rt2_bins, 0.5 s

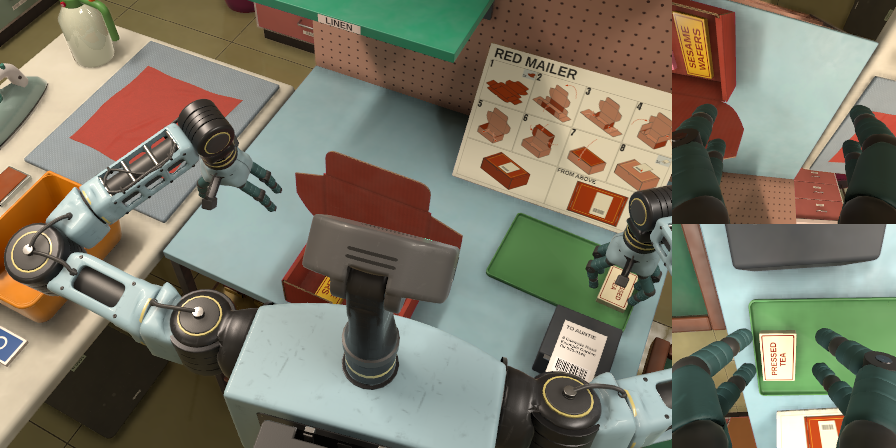R 479 -360 917, 0 1 -100, 26 97 1, 54, tips 19 -35 131, 19 35 131, -19 35 131, -19 -36 131. L 413 337 1051, 26 0 -97, -1 100 0, 112, tips 19 66 131, 19 -67 131, -19 -66 131, -19 66 131. Base. Camera -317 -89 2011, 58 19 -79, 28 -96 -3

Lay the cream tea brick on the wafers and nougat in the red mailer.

0 151 120 106 128 128 128 130 128 128 128 128 128 128 128 128 128 128 128 128 128 128 128 128 128 128 0 128 128 128 128 128 128 128 128 128 128 128 128 128 128 128
